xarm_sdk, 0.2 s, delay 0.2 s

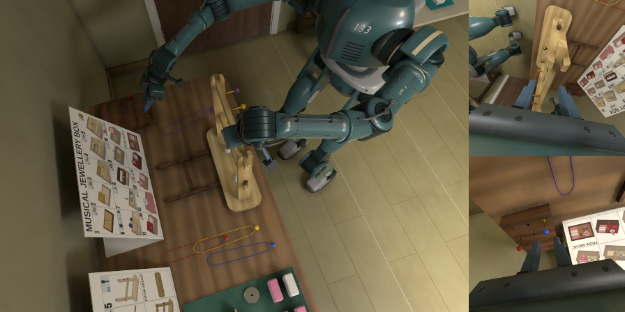R 669 -345 122, 47 -17 -87, 35 94 0, 26. L 581 94 375, -14 -40 -90, 94 -33 0, 44. Base. Camera 840 409 1097, -26 -35 -90, -78 62 -2
right.set_servo_cartesian([669.4, -345.0, 121.8, 179.8, 29.8, 159.2])
right.set_gripper_position(204)
left.set_servo_cartesian([580.7, 93.8, 374.5, 179.8, 25.2, 70.6])
left.set_gripper_position(344)
base.move(0.0, 0.0, 0.0)

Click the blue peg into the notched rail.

right.set_servo_cartesian([672.0, -346.9, 108.9, 179.8, 29.8, 159.2])
left.set_servo_cartesian([580.9, 87.0, 363.2, 179.8, 24.5, 69.1])
base.move(0.0, 0.1, 0.0)
